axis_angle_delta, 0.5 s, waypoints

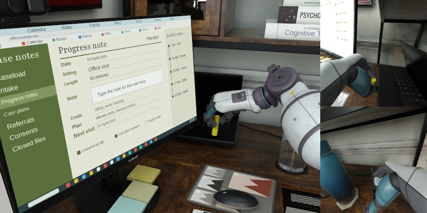R 347 -141 130, 42 47 -78, 74 -67 0, 119, tips 21 -14 152, 30 130 154, 6 130 155. L 760 254 116, 59 -10 -80, -35 -93 -14, 8, tips 21 -41 153, 29 -72 154, 5 -67 155. Camera 44 820 490, 84 -42 -35, -44 -90 1

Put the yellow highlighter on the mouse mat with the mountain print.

right position: 0.0 0.0 0.0; rotation: -0.73 0.49 -0.48 0.1
left position: -12.7 6.0 -1.2; rotation: -0.19 0.84 -0.51 5.2; gripper: 0.0; thumb: 0.1 -0.9 -0.2; index: 0.0 0.5 -0.1; middle: 0.0 0.3 -0.1
